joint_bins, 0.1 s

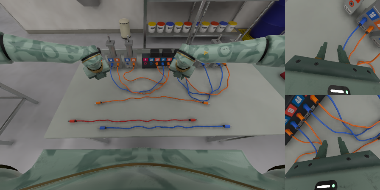R joints 102 37 -112 104 -142 89 -100, 540 -216 97, 34 -21 -92, -53 -85 -1, 34. L joints 108 40 -120 106 -139 82 -98, 537 247 97, 35 21 -91, 52 -85 0, 34. Torso joints 320. Base. Head 0 58. Camera 142 0 521, 53 0 -85, 0 -100 0

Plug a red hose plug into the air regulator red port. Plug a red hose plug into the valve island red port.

128 131 126 138 123 137 145 80 129 134 126 138 123 135 141 80 128 128 128 128 128 128
